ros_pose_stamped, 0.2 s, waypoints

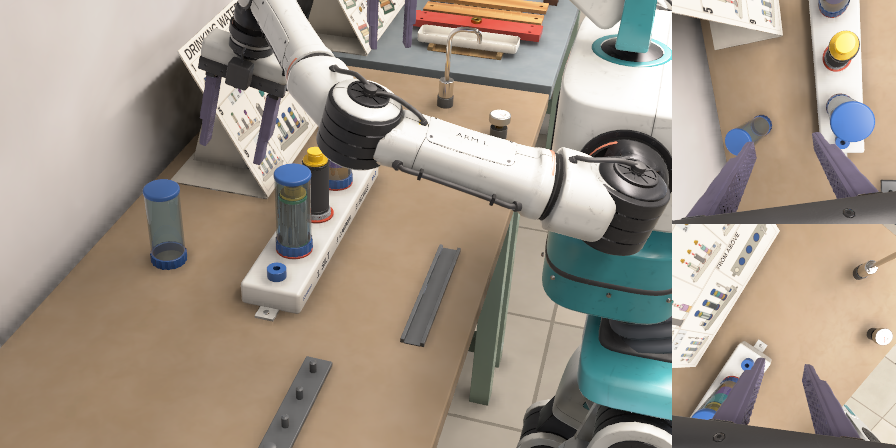R 485 -329 1100, 1 1 -100, -89 -46 -1, 50. L 609 78 1083, 22 0 -97, -97 -4 -22, 75. Base. Camera 51 1238 1807, 27 -78 -56, -95 -32 0
right_pose: {position: {x: 0.4855, y: -0.3294, z: 1.0997}, orientation: {x: -0.854, y: 0.520, z: -0.001, w: 0.005}}
right_gripper: {position: 0.0497}
left_pose: {position: {x: 0.6088, y: 0.0782, z: 1.0828}, orientation: {x: -0.718, y: 0.687, z: -0.081, w: 0.078}}
left_gripper: {position: 0.0747}
base: {forward: 0.0000, left: 0.0000, turn_left: 0.000}

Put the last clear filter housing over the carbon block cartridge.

right_pose: {position: {x: 0.4735, y: -0.3817, z: 1.1008}, orientation: {x: -0.907, y: 0.421, z: -0.001, w: -0.001}}
right_gripper: {position: 0.0477}
left_pose: {position: {x: 0.6355, y: 0.0833, z: 1.0796}, orientation: {x: -0.822, y: 0.549, z: -0.124, w: 0.085}}
left_gripper: {position: 0.0762}
